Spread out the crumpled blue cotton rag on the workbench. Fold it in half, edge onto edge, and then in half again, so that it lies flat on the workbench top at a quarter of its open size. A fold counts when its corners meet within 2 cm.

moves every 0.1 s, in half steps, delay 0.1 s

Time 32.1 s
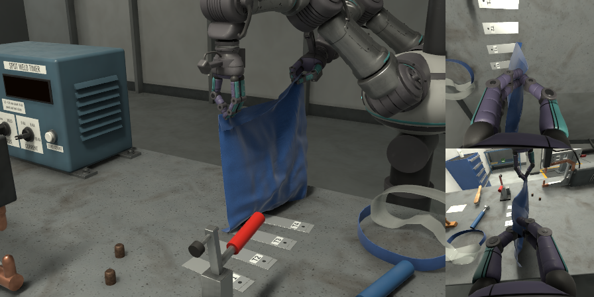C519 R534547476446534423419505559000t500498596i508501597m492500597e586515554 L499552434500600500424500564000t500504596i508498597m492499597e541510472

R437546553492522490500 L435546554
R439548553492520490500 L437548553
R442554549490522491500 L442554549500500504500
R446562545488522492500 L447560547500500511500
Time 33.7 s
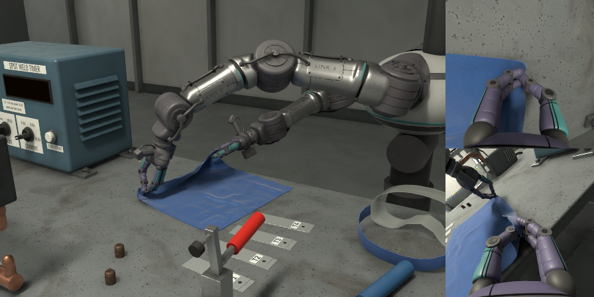C519 R494599510415528455467540586000t500498596i508501597m492500597e576570557 L459600469462593498429472565000t500504596i508498597m492499597e525541486

R494510507 L494506507500500506500
R499504503500502500500
hold
hold
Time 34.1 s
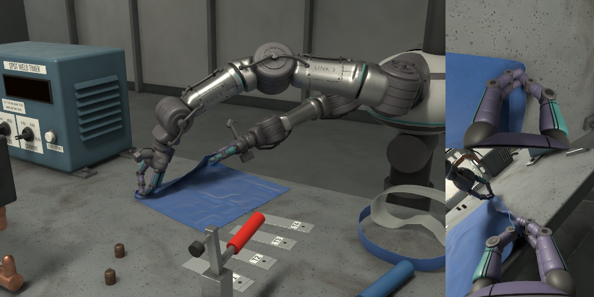C519 R493601511414528456469541586000t500498596i508501597m492500597e577574554 L458601470459591498430470565000t500504596i508498597m492499597e525542486

R500498500
hold
R504492494503496501500 L505492496499502496500
R514482486508492504500 L512482487499502492500
R525470476514488508500 L523470476500502487500e501482497
R535460468518482513500 L531458467499504481500
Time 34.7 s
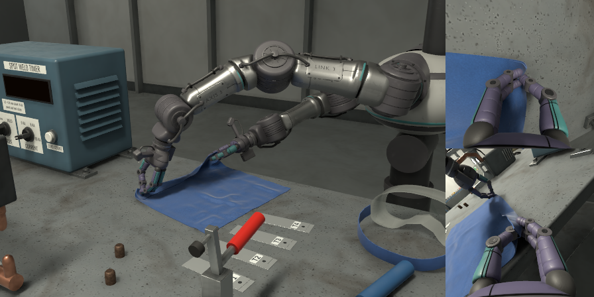C519 R494599510415528455466538586000t500498596i508501597m492500597e577573556 L459599468462592498430472565000t500504596i508498597m492499597e525541486

R540456464521480516500 L534452464498506477500
R541454461523478515500 L535450463498504477500
R542456459525478514500 L535454463498504477500
R541464461523478515500 L535460463498504477500
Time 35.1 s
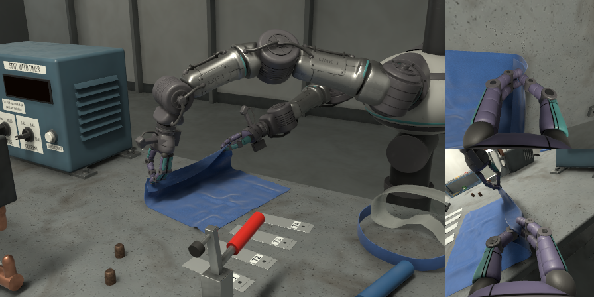C519 R503588501420527446449518584000t500498596i508501597m492500597e575564563 L467589460478598498428485568000t500504596i508498597m492499597e526534482

R539474462523478515500 L534472464499504481500
R536486465523480517500 L532486467503502484500
R534494466522480519500 L531494467503500484500
R534498466522480519500 L531498467503500484500
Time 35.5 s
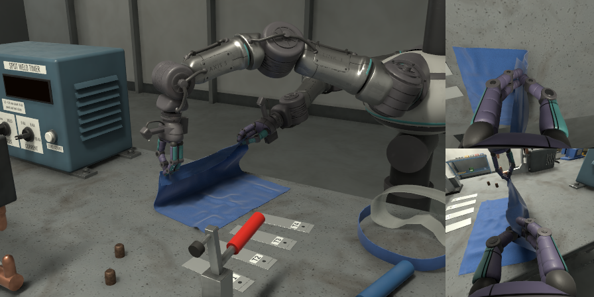C519 R511584493426528438435496576000t500498596i508501597m492500597e574558563 L474584452492600499428495569000t500504596i508498597m492499597e527532477

R533504468522482519500 L529504470502500489500
R532510471522484519500e498504490 L526512473502500493500
R528514472522484519500 L525518476500500496500
R525518476523486521500 L523522476
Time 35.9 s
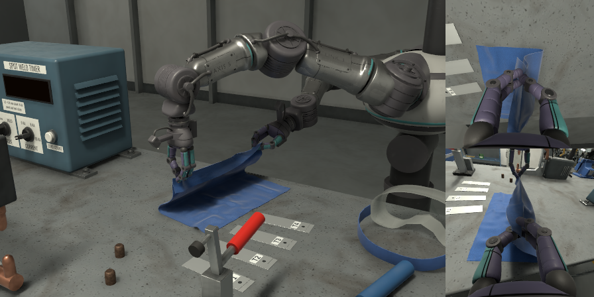C519 R519585486431528434428474564000t500498596i508501597m492500597e574558561 L481585446500600500428500569000t500504596i508498597m492499597e527531474

R525522476523486521500 L523524476
R525524476523486521500 L524524478
R525524476523486521500e500508483 L522524479
R525522476524486523500e502524489 L522526479
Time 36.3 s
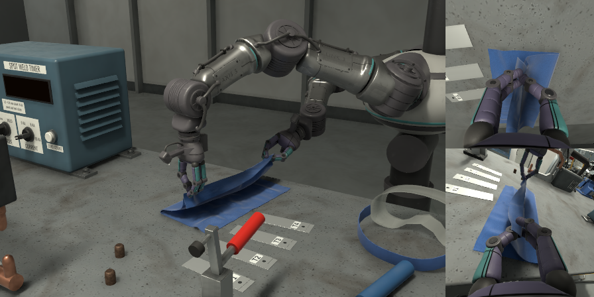C519 R523590481433528432428455552000t500498596i508501597m492500597e574558558 L485590442501600500428500569000t500504596i508498597m492499597e527531474

R522524479524488523500e506540493 L520526480
R519524482525488521500e509546495 L517526483
R514522486525488521500e509540495 L512526487
R509524490523490521500e509532495 L509526490
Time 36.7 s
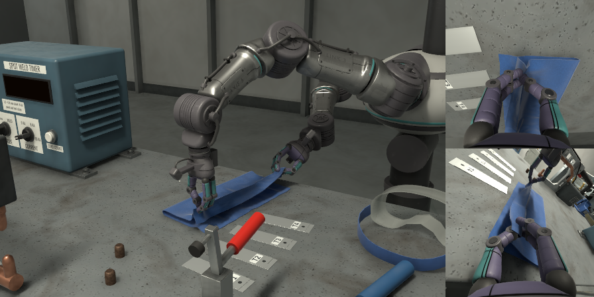C519 R528595476435530430433435535000t500498596i508501597m492500597e575566556 L489596437501600500428500569000t500504596i508498597m492499597e527531472

R506520493520492518500e509528495 L506522493
R505514496514494514500e506516498 L505516496
R504508499509496507500e504510499 L504510499
Re502504499
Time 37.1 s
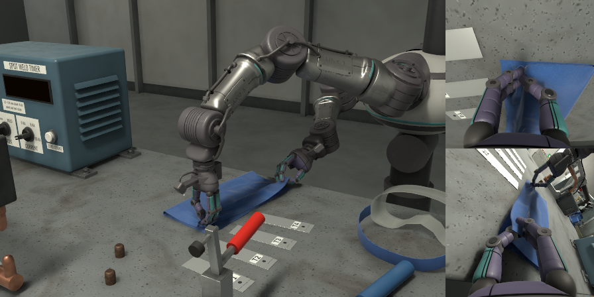C519 R530599475435531431441422521000t500498596i508501597m492500597e576572555 L491601436501600500428500569000t500504596i508498597m492499597e526534470

hold
hold
Rt500512493i500490495m500491495 Lt500488493i500508495m500508495
Rt500501497i500500498m500501498 Lt500498497i500499498m500498498
Rt500489499i500512499m500512499 Lt500509500i500488500m500488500
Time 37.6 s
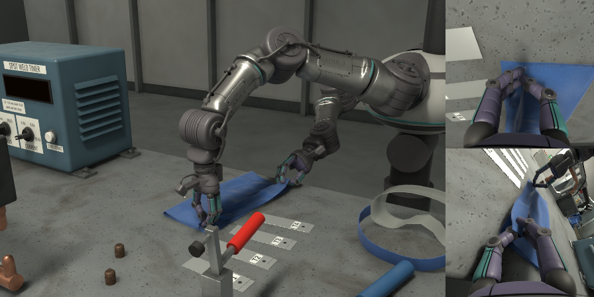C519 R530600475435532431441422519000t500498596i508501597m492500597e577572555 L491601436501600500428500569000t500504596i508498596m492498596e526534470

Rt500485500i500516500m500516500 Lt500514501i500485501m500484501
Rt500483501i500517500m500517501 Lt500514501i500485501m500485501
Rt500486500i500510500m500510500 Lt500508500i500492500m500491500
Rt500488500i500503500m500504500 L500500500t500503500i500497500m500497500
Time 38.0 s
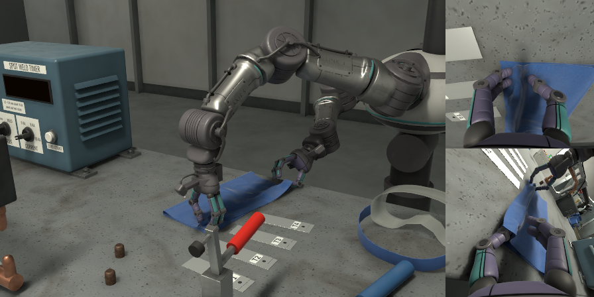C519 R530599475435532431441422519015t500488595i508515596m492515597e577572555 L491601436501600500428500569022t500517596i508484597m492484597e526534470

Rt500489500
Rt500489500m500499500
R504506500499500503500
Rt500490500
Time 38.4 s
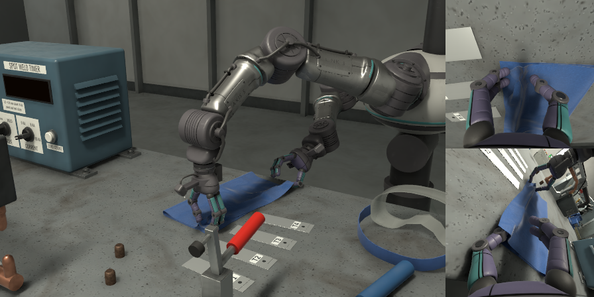C519 R529599475435532431441422519021t500485595i508516597m492517596e576571555 L491601436501600500428500569025t500518596i508483597m492483597e526534470

Rt500490500
Rt500489501
R512504508t500485500i500504500m500504500 L500486500t500501500i500499500m500499500
R525500523t500485499 L502464499
R532496535496502500500t500486499 L507452512500512500500
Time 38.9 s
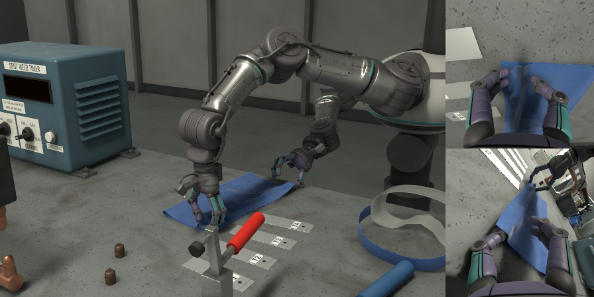C519 R531598476436532431441422519027t500479596i508518597m492518596e577571558 L491599436501600500428500569025t500519596i508482597m492482597e527532471

R537494542489506493500 L513454536500530500500i500499500m500499500
R536494544474512482500t500493500 L523466562500552500500e523452551
R529496543454520468500t500497500 L533480584501572502500e531448561
R524498540442526458500t500504501 L537488595501584502500
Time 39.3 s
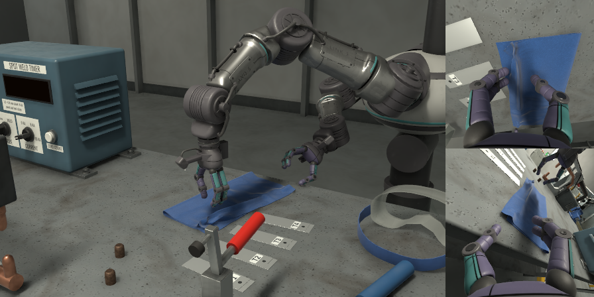C519 R538597483434530431437428529039t500469595i508520597m492520596e579575566 L494591443501600500445500583027t500519596i508481597m492482597e530524477

R524500540438528453500t500509501 L539492599500586500500
R520502537435526452500t500509500 L539496599500584500500
R516506532433522452500t500506500 L541500598500584500500
R512508526432520455500t500503500e575568496 L541504594500582500500
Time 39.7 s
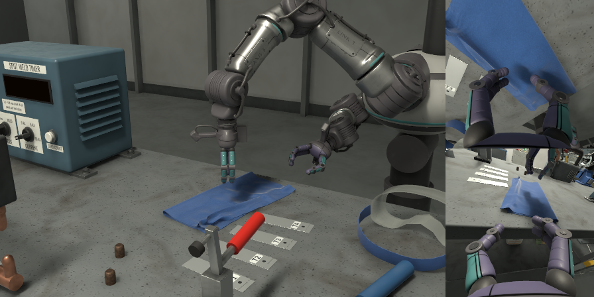C519 R543597493429520433430483569032t500477596i508520597m492520596e595594574 L503590467500600500513500599027t500519596i508481597m492481597e542512491

R508510522430518456500e575562485 L537506589500576500500
R506512521430516456500e571552480 L532506574500564500500
R505512519430514456500 L525504555502546499500
R506512517428516456500 L514502533502528499500
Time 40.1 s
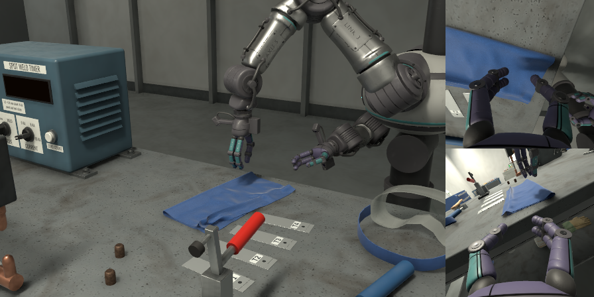C519 R544599497426511434441536572030t500479596i508520597m492520596e607604571 L510591483500600500558501581027t500519596i508481597m492481597e547508496

R506512517428516456500 L506500515500512500500
R507512519433514457500
R505510519435514458500
R506508515446512464500
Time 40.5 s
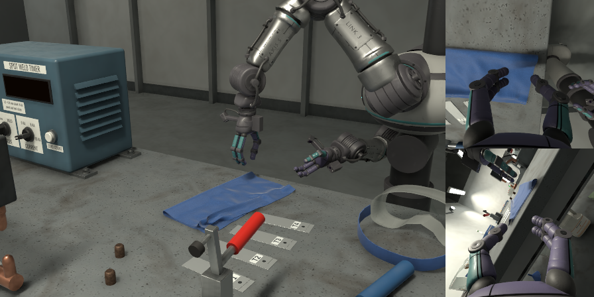C519 R545602502421503439469584544030t500479596i508520597m492520596e620610564 L512591488500600500568500573027t500519596i508481597m492481597e549508497

R503506509461508474500
R502502506475506486500
hold
hold
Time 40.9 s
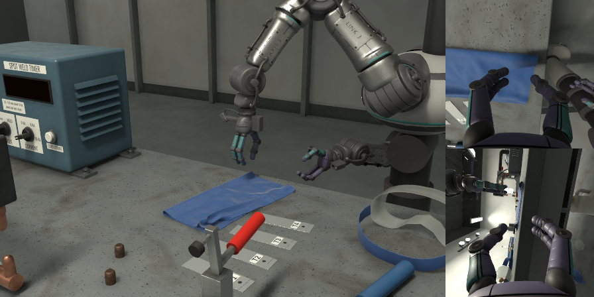C519 R546603504417500444490598516030t500479596i508520597m492520596e627612559 L512591488500600500568500573027t500519596i508481597m492481597e549508497

R500500500500500500500
hold
L495500487500490500500t500497500i500502500m500502500
L487500466500472500500t500492498i500505499m500505499
L477500443500450500500t500499500i500501500m500501500
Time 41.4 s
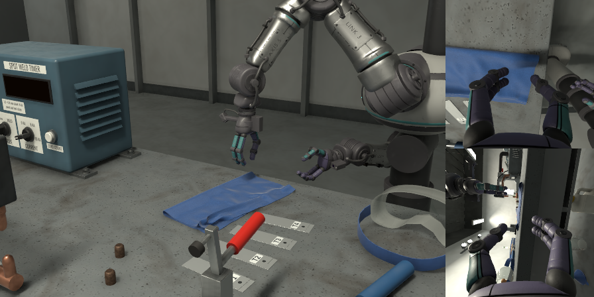C519 R546603504417500445490598515030t500479596i508520597m492520596e627612559 L511591485500600500564500577025t500518596i508482597m492482597e548508496

L467498423500432500500
L461498408500422500500
L459500402500416500500
L461504401500414500500
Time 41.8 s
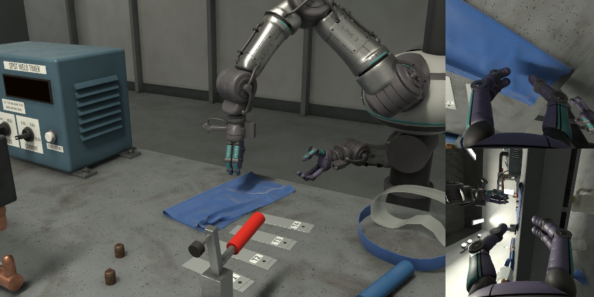C519 R546603504417500445490598515030t500479596i508520597m492520596e627612559 L505591471500600500524500597023t500517596i508483597m492483597e542512491

L461508401500414500500
L463512405500416500500
L466512408500420500500
L471510423498430501500
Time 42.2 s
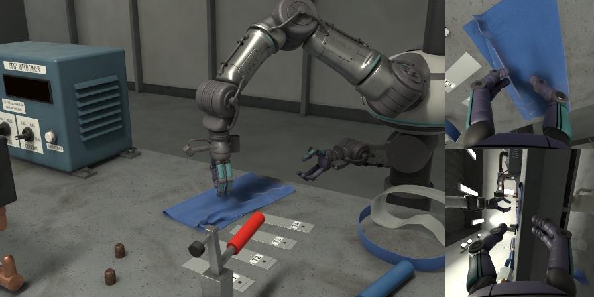C519 R546603504417500445490598515030t500479596i508520597m492520596e627612559 L495593447500600501454499589024t500518596i508483597m492483597e530524478

L479508444498448501500
L487504466500468500500
L494500485
hold
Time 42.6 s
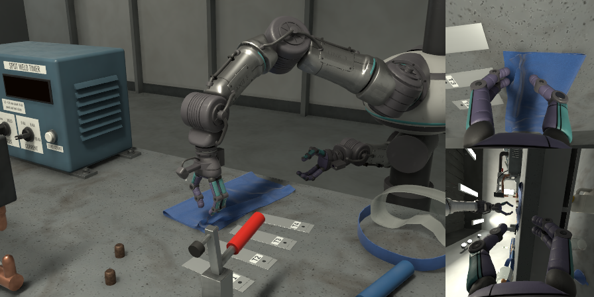C519 R546603504417500445490598515030t500479596i508520597m492520596e627612559 L491594436500600500428500569024t500518596i508483597m492483597e528530472

hold
hold
hold
L497512503501500502500t500496500i500503500m500503500
L493524505503500503500t500498500i500501500m500501500
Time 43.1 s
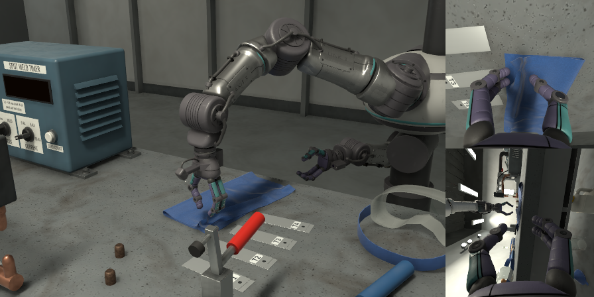C519 R546603504417500445490598515030t500479596i508520597m492520596e627612559 L491595436500600500427500568024t500518596i508483597m492483597e528530472

L493526505503500503500t500493498i500505499m500505499
L494524502501500504500t500498500i500502500m500502500
L498518501t500498500
L499514503t500494498i500505499m500505499
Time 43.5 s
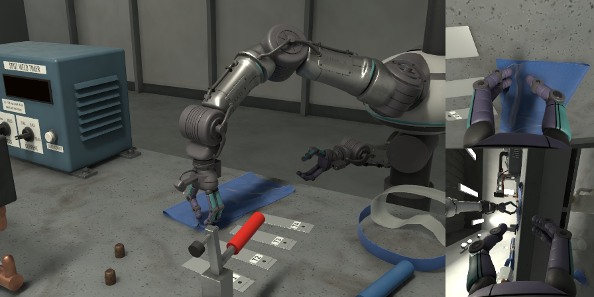C519 R546603504417500445490598515030t500479596i508520597m492520596e627612559 L490600437497600502427497568015t500513596i508486596m492486596e527533471

L501508502t500501500i500500501m500499500
L500502500t500495499i500504499m500504499
Lt500503501i500500501m500500501
L500500500
hold
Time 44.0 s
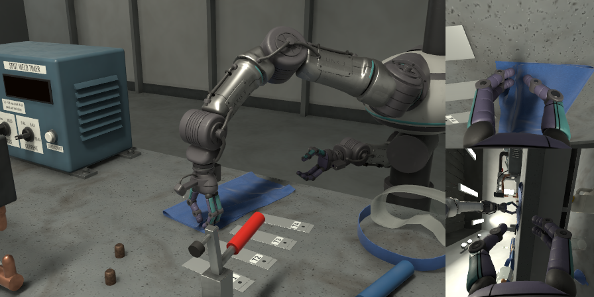C519 R546603504417500445490598515030t500479596i508520597m492520596e627612559 L490602437497600502427497568011t500510595i508489597m492488596e526534470

L502500499t500505500i500495500m500496500
L501502497502500499500t500508501i500490500m500491500
L503502497t500510501i500485500m500488500
L505502496t500509500i500484499
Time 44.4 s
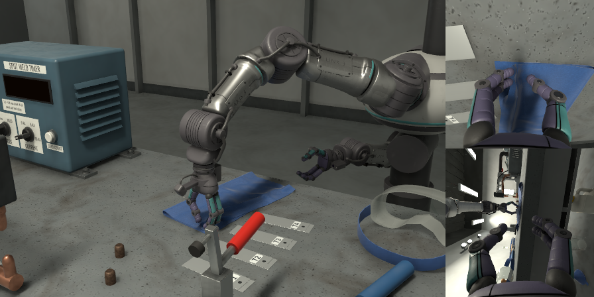C519 R546603504417500445490598515030t500479596i508520597m492520596e627612559 L490602437497600502427497568018t500516596i508487596m492485597e526534470

L505502496i500485500m500493500
L505502496i500488500m500495500
L505504496m500496500
L505504496
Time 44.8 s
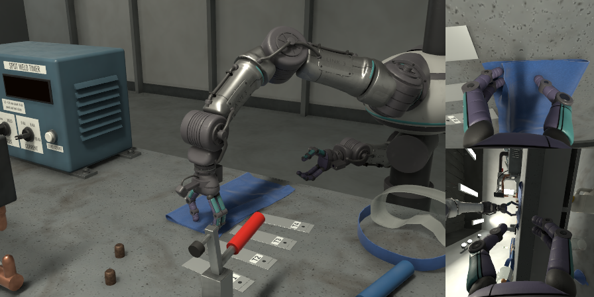C519 R546603504417500445490598515030t500479596i508520597m492520596e627612559 L490602436498600503427496568038t500524596i508473596m492476597e527533470

L505502496t500498500i500498501m500501500
Lt500492499i500506501m500506500
Lt500487497i500511500m500511499
Lt500486496i500512499m500512498
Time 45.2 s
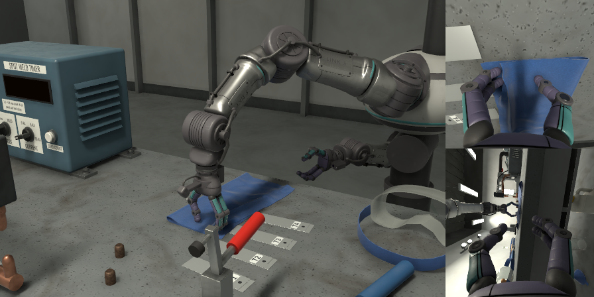C519 R546603504417500445490598515030t500479596i508520597m492520596e627612559 L491602435498600502427497568034t500520595i508474596m492477597e527533470

Lt500504501i500503501m500499500
Lt500511502i500497501m500493501
L500502500i500494502
Li500493502
